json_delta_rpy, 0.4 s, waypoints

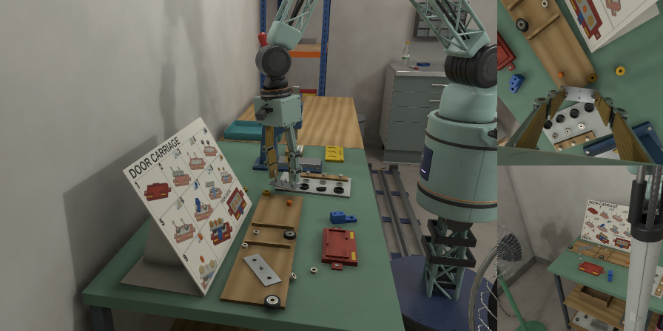R 625 348 878, -11 0 -99, 77 -63 -8, 79. Base. Camera 506 1465 1338, 19 -91 -36, -98 -20 -1

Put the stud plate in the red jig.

{"arm": {"position": {"x": -82.3, "y": 132.3, "z": 11.1}, "rotation": {"roll": -1.1, "pitch": -3.2, "yaw": -27.2}, "grip": 0.40}}
